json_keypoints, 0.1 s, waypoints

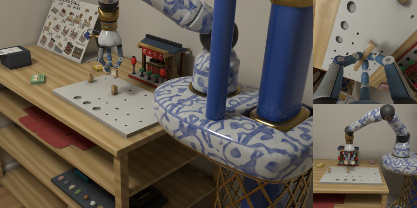R 513 53 141, 0 1 -100, -1 -100 -1, 10, tips 0 -15 147, 10 7 145, -10 6 145. Base. Camera -598 903 647, 64 -64 -43, -70 -72 1
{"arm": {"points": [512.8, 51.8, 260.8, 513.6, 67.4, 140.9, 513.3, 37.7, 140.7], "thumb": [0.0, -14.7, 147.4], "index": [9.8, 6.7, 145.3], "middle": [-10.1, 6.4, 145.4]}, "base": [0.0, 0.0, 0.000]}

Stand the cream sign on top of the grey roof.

{"arm": {"points": [523.2, -33.4, 301.0, 523.1, -23.8, 181.0, 522.8, -43.8, 181.0], "thumb": [0.0, -5.7, 143.3], "index": [9.5, 0.3, 143.5], "middle": [-9.6, 0.3, 143.5]}, "base": [0.1, 0.0, 0.000]}
